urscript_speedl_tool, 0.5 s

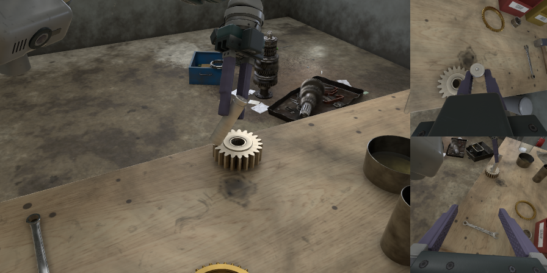R -272 176 309, 54 65 54, 72 -3 -69, 80. L 42 303 510, -15 76 -64, -79 -48 -38, 23. Camera 419, -1 57 82, 100 1 0

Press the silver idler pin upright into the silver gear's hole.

speedl(in_tool([0.000, 0.000, 0.000, 0.00, 0.00, 0.00]), a=5) # right
rq_move(0) # right
speedl(in_tool([-0.016, -0.041, -0.030, 0.36, 0.04, 0.96]), a=5) # left
rq_move(253) # left
